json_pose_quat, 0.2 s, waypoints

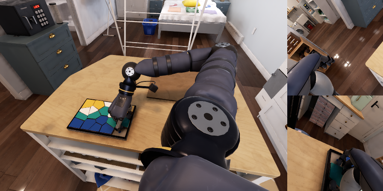R 315 -318 12, 0 0 -100, -3 100 0, 24, tips 16 20 107, 16 73 108, 6 44 63, -10 43 56, -22 41 51. L 610 -8 232, 1 0 -100, -100 0 -1, 96, tips 15 12 123, 21 -106 124, 4 -106 125, -13 -107 122, -28 -104 102. Base. Head -61 44. Camera 90 -72 495, 35 -63 -70, -88 -48 0
{"right": {"position": [0.315, -0.318, 0.012], "rotation": [0.002, 0.016, -1.000, -0.001], "gripper": 0.024, "thumb": [0.016, 0.020, 0.107], "index": [0.016, 0.073, 0.108], "middle": [0.006, 0.044, 0.063], "ring": [-0.010, 0.043, 0.056], "little": [-0.022, 0.041, 0.051]}, "left": {"position": [0.610, -0.008, 0.232], "rotation": [0.003, -0.708, 0.706, 0.000], "gripper": 0.096, "thumb": [0.015, 0.012, 0.123], "index": [0.021, -0.106, 0.124], "middle": [0.004, -0.106, 0.125], "ring": [-0.013, -0.107, 0.122], "little": [-0.028, -0.104, 0.102]}, "base": [0.000, 0.000, 0.000], "head": [-1.067, 0.772]}

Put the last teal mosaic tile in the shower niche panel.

{"right": {"position": [0.316, -0.318, 0.012], "gripper": 0.026, "thumb": [0.015, 0.018, 0.107], "index": [0.016, 0.075, 0.108], "ring": [-0.010, 0.041, 0.056], "little": [-0.021, 0.041, 0.052]}, "head": [-1.065, 0.772]}
